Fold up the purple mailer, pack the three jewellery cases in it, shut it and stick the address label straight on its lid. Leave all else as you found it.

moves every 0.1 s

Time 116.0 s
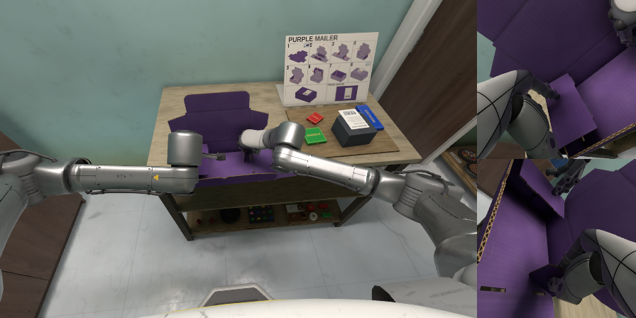C552 R508654376497594535407485533000t518545632i518557635m507549568r489547560e607608304 L461642351486599497519500402104t507520629i529394637m507376634r489424631e388589302 E495552

Rt508528485 Li504494498
Rt508528485 Li498493498
Rt508528485 Li493493498
Rt508528485 L500504498499500500500i493493498
Rt508528485 L501506498502500500500i495493497
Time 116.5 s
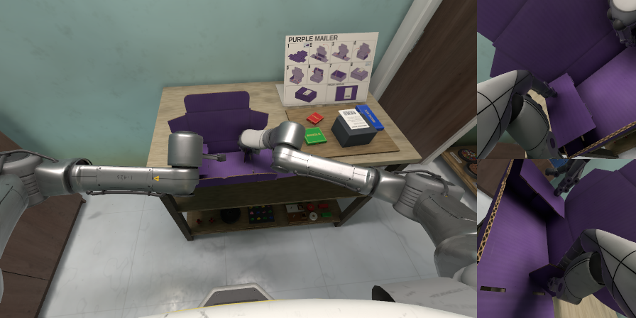C552 R508654376497594535407484533000t518545632i518557635m507549568r489547560e607608304 L462642351486599499519501402104t507520629i524387635m507376634r489424631e388589302 E495552

Rt508528485 L502508497505500500500i500497499
Rt508528485 L502508497506500500500i502502501
Rt508528485 L503508498506500500500i502507502
Rt508528485 L504507498506500501500i501503501m500505502
Rt508528485 L505507498506500501500i500501500m500501501
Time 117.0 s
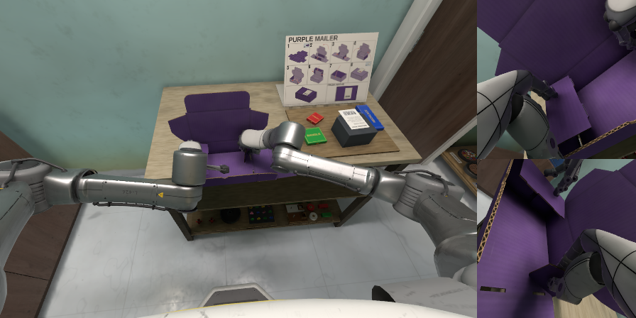C552 R508654376497594535407485533000t518545632i518557635m507549568r489547560e607608304 L463644351484598511519514403104t507520629i525390635m506382636r488424630e389594301 E495552

Rt508528485 L505507499506501500500i500503500m500502501
Rt508528485 L504507499505501499500i500503501
Rt508528485 L503506499502501499500i500504501
Rt508528485
Rt508528485
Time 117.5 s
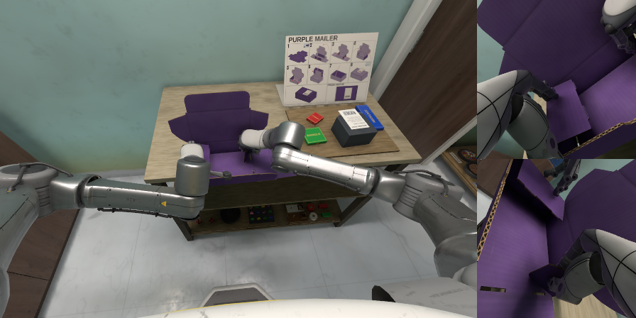C552 R508654376497594535407485533000t518545632i518557635m507549568r489547560e607608304 L464644351482596520519523404104t507520629i525394636m506384637r488423630e391596300 E495552

Rt508528485
Rt508528485 Lt501488505
Rt508528485
Rt508528485 Lt501490504
Rt508528485
Rt508528485
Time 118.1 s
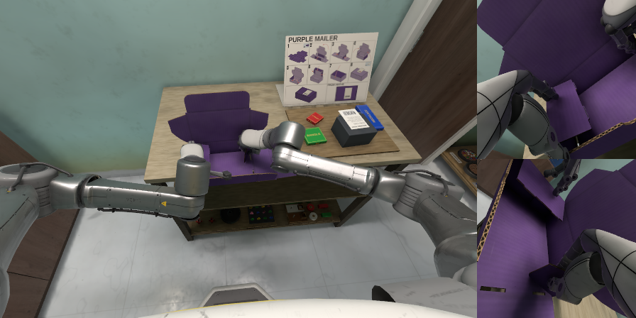C552 R508654376497594535407485533000t518545632i518557635m507549568r489547560e607608304 L464644351482596520519523404104t509509633i525394636m506384637r488423630e391596300 E495552

Rt508528485
Rt508528485
Rt508528485
Rt508528485
Rt508528485
Rt508528485
Rt508528485
Rt508528485
Rt508528485 Lt501491501
Rt508528485
Rt508528485 Lt501493500
Rt508528485 Lt502490499
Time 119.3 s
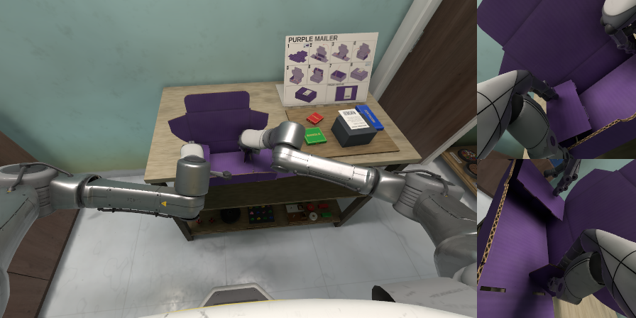C552 R508654376497594535407485533000t518545632i518557635m507549568r489547560e607608304 L464644351482596520519523404097t510502634i525394636m506384637r488423630e391596300 E495552

Rt508528485 Lt502488499
Rt508528485 L501505500499500499500t503486498
Rt508528485 Lt503486497
Rt508528485 Lt502491499
Rt508528485 Lt500500501
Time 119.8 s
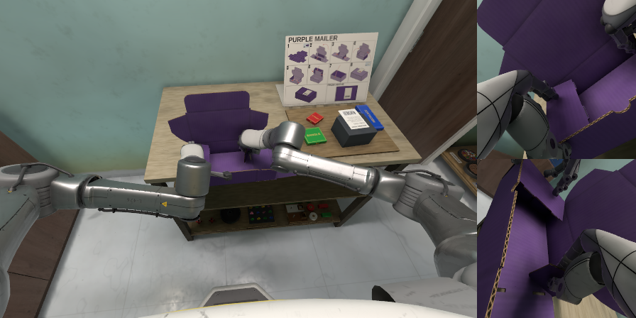C552 R508654376497594535407485533000t518545632i518557635m507549568r489547560e607608304 L464644351482596520519523405084t512489632i525394636m506384637r488422630e391596300 E495552

Rt508528485
Rt508528485 Lt499505502
Rt508528485 Lt499507502
Rt508528485 Lt498509501
Rt508528485
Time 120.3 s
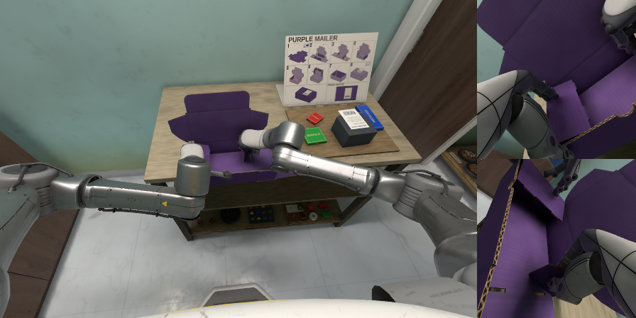C552 R508654376497594535407485533000t518545632i518557635m507549568r489547560e607608304 L464644351482596520519523405093t510499635i525394636m506384637r488423630e391596300 E495552

Rt508528485 Lt500501500
Rt508528485 Lt501493499
Rt508528485 Lt502490499
Rt508528485 L501505500499501500500t502489498
Rt508528485 L501506500498500502500t503486497
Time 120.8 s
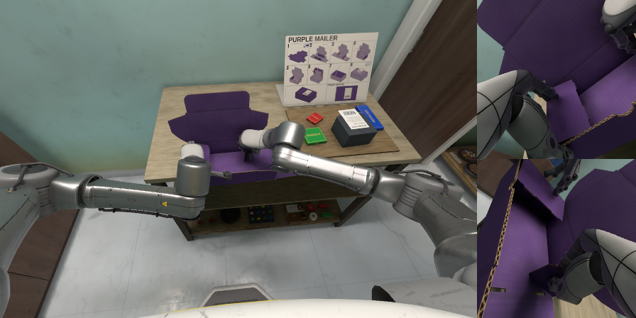C552 R508654376497594535407485533000t518545632i518557635m507549568r489547560e607608304 L464644351482596520519523405089t511494633i525394636m506384637r488423630e391596300 E495552

Rt508528485 L501507501498499505500e509499507
Rt508528485 L502508501498499506500t501496500
Rt508528485 L501508502497499507500t500502501
Rt508528485 L501509503497499507500t499506502
Rt508528485 L501509502497499506500
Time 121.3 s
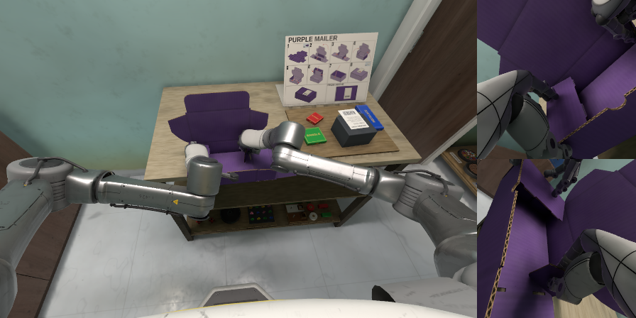C552 R508654376497594535407484533000t518545632i518557635m507549568r489547560e606608304 L464645352469593517518524405088t512493633i525394636m506384637r488424630e397596305 E495552

Rt508528485 L501509501497499506500t499505501
Rt508528485 L500510501497499507500
Rt508528485i507469483 L500510501497499507500t500501501
Rt508528485 L500510501497499506500t501496501i500499499
Rt508528485 L500511501497499506500t501492500
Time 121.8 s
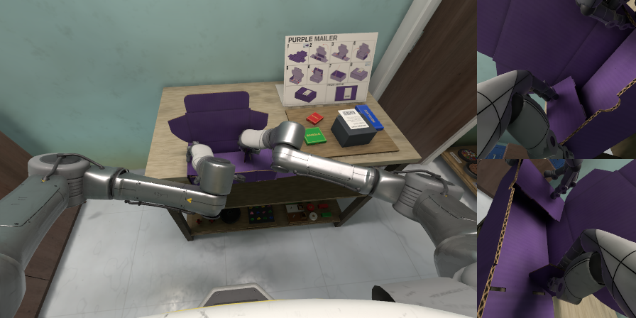C552 R508654376497594535407484533000t518545632i518557635m507549568r489547560e606608304 L464647352455588514518524405093t510499634i525394636m506384637r488425629e404597308 E495552

Rt508528485 L500510501497499505500t502489499e509500504
Rt508528485 L499509501498500502500
Rt508528485
Rt508528485
Rt508528485
Rt508528485
Rt508528485
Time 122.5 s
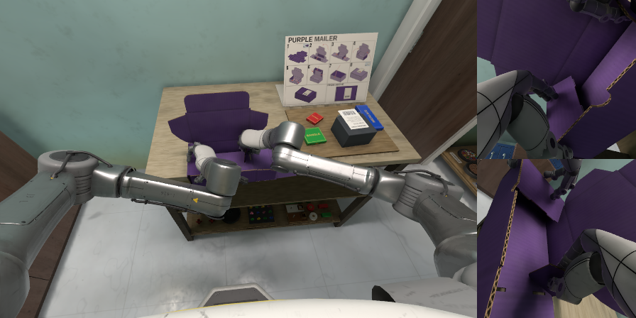C552 R508655376497594535407484533000t518545632i518557635m507549568r489547560e606608305 L464647352449585513517525405089t511494633i525393635m506384637r488424629e407597310 E495552

Rt508528485 L499508501
Rt508528485 L499508501498500497500
Rt508528485 L499509501498500496500
Rt508528485 L500510501498501495500
Rt508528485 L500510500499501494500
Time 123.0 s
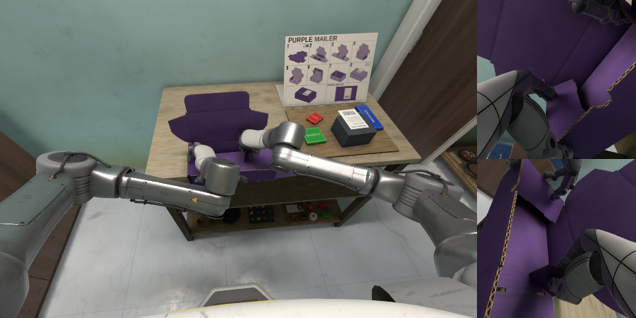C552 R508655377497594535407484533000t518545632i518557635m507549568r489547560e606608305 L464647353452587513518524405089t511494633i525393635m506384637r487424629e407597310 E495552

Rt508528485 L499509500499501492500
Rt508528485 L499509500498502490500
Rt508528485 L499509500498503489500
Rt508528485 L499509499498503489500
Rt508528485 L499509499498503489500
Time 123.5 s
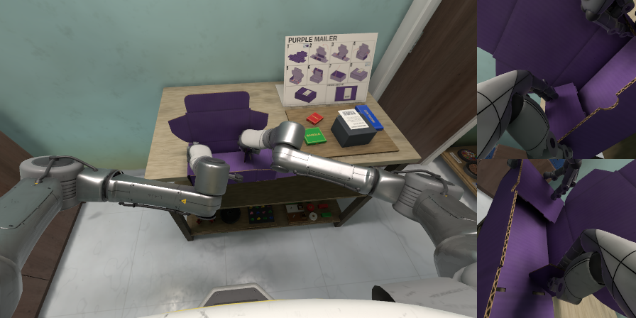C552 R508655377497594535407484533000t518545632i518557635m507549568r489547560e606608305 L465647352465592516518524404089t511493633i525393635m506384637r487424628e401597306 E495552

Rt508528485 L499509499498503489500e483499491
Rt508528485 L499510499498503490500
Rt508528485 L499510499498503490500
Rt508528485
Rt508528485
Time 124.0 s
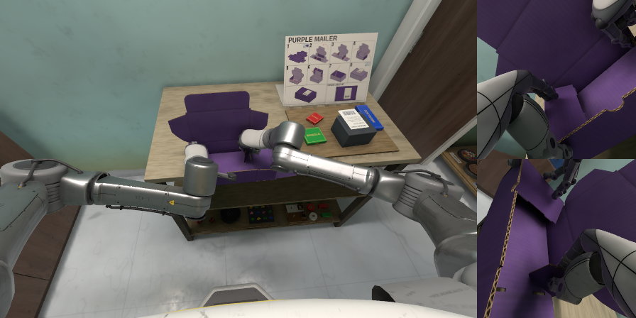C552 R508654377497594535407485533000t518545632i518557635m507549568r489547560e606608305 L465646352476595519517523404088t512493633i525393635m506384637r487424628e395596303 E495552

Rt508528485
Rt508528485 L500511500
Rt508528485
Rt508528485
Rt508528485
Rt508528485
Rt508528485
Rt508528485 L501511500
Rt508528485 L502511500
Rt508528485 L502511499497504497500
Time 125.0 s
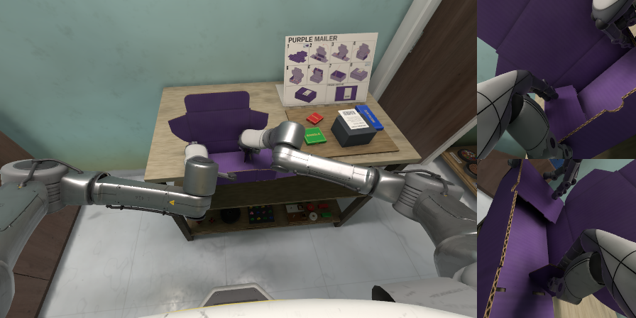C552 R508654377497594535407485533000t518545632i518557635m507549568r489547560e606608305 L465646352476595519517523404088t512493633i525393635m506384637r487424628e395596303 E495552

Rt508528485 L501511498497508497500
Rt508528485 L499511497496512497500
Rt508528485 L497510496496515497500e477487492
Rt508528485 L496510495496518497500e474484490
Rt508528485 L495510495496519498500e473484488
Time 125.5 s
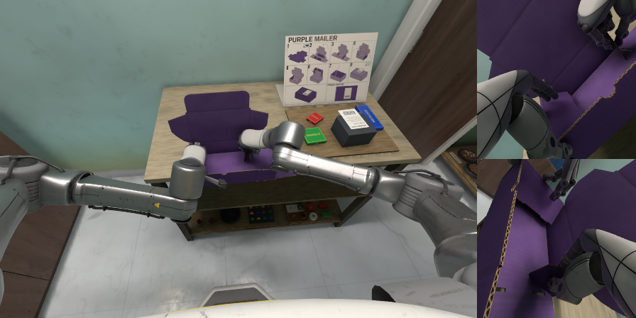C552 R508654376497594535407484533000t518545632i518557635m507549568r489547560e606608305 L465646351481596522495521402085t512490633i525393635m506384637r488425628e386590301 E495552

Rt508528485 L495510495496519498500e474483488
Rt508528485 L494510495495519498500
Rt508528485 L494510495495519498500
Rt508528486 L493510495496519498500
Rt508528486 L493510495496520499500
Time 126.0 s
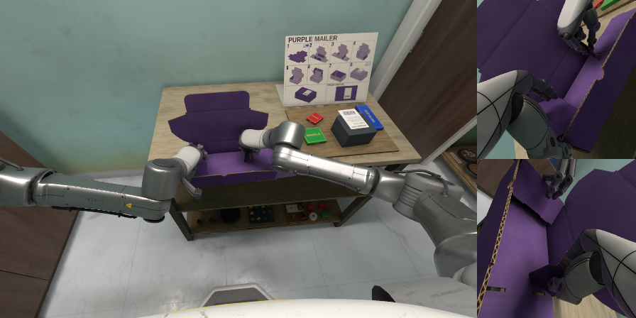C552 R508654376497594535407484533000t518545632i518557635m507549568r489547560e606608305 L462646349488596525462519409085t512489633i525393635m506384637r488425628e374581295 E495552

Rt508528485 L493510496496519499500e482481489
Rt508528485 L493510497495518499500e484480491
Rt508528485 L493510497495516499500i500500501e488483493
Rt508528485 L495510498495512499500
Rt508528485 L496510498496508499500
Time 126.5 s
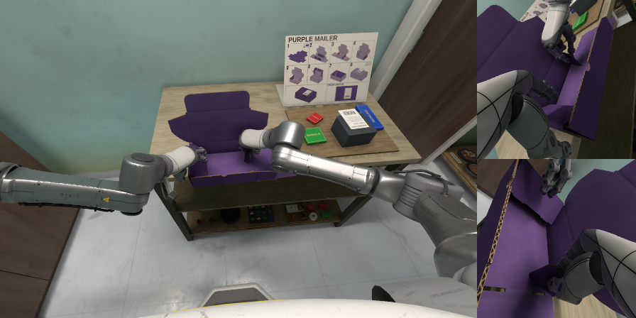C552 R508654376497594535407485533000t518545632i518557635m507549568r489547560e607608305 L460646348495596526436517425083t512488633i525393636m506384637r488426628e367571291 E495552

Rt508528485 L497510498496504499500i500501500
Rt508528485
Rt508528485
Rt508528485
Rt508528486 Lt501491501i500501500m500505500
Rt508528486 Lt503480501i500513502m500516502
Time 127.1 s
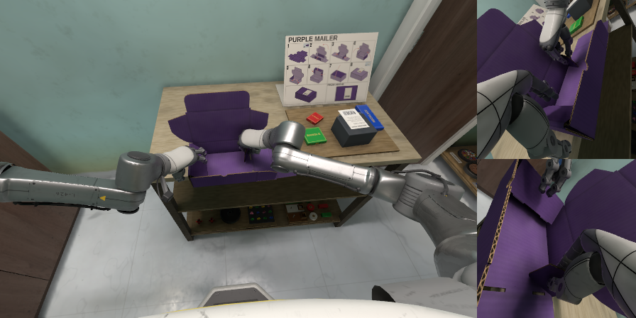C552 R508654376497594535407485533000t518545632i518557635m507549568r489547560e607608304 L459646348496596526434517427077t513484634i525394636m506387637r488425628e366570290 E495552

Rt508528485 Lt503481501i501515502m501516502
Rt508528485 Lt502487500i501515502m501515501
Rt508528485 Li500513500m500515499
Rt508528485 Lt502491498m500515499
Rt508528485 Li499506499m499515498
